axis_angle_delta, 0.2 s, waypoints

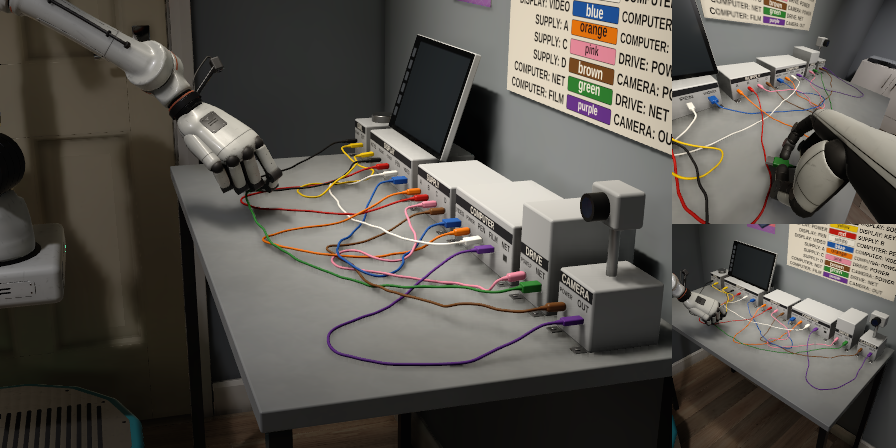R 556 -203 841, 36 21 -91, 46 -89 -2, 0, tips 26 52 154, 30 82 156, 9 64 89, -14 61 79, -31 59 72. Base. Camera 279 -1885 1327, 23 92 -31, 97 -25 -1

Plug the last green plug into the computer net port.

position: 1.8 -0.5 0.4; rotation: -0.01 0.02 -1.00 15.8; thumb: 0.4 1.9 -1.0; index: -0.1 -1.8 -1.1; middle: 0.0 0.0 0.0; ring: 0.0 0.0 0.0; little: 0.1 0.0 0.0
base: 0.0 0.1 0.0
